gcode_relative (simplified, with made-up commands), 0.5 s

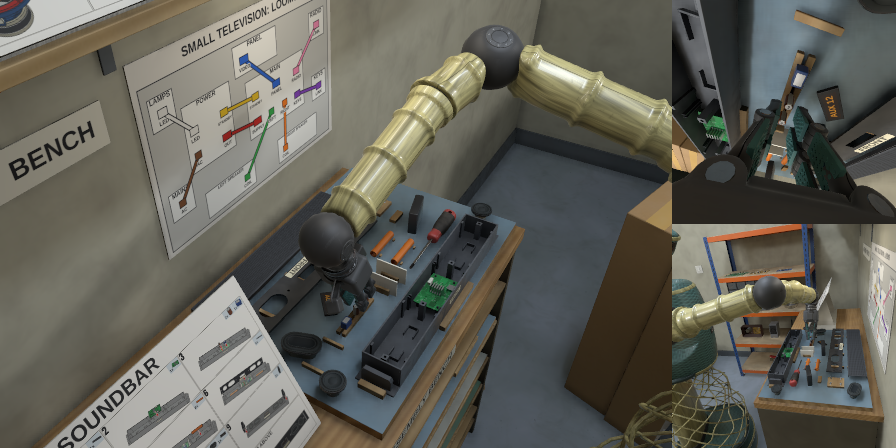R 745 -85 76, -17 -42 -89, 93 -37 0, 19. Base. Camera 631 727 897, 15 -77 -62, -98 -18 -1

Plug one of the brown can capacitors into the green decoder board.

G91 G1 X0.0 Y-0.3 Z-0.7 A0.0 B0.0 C0.0 S7.1
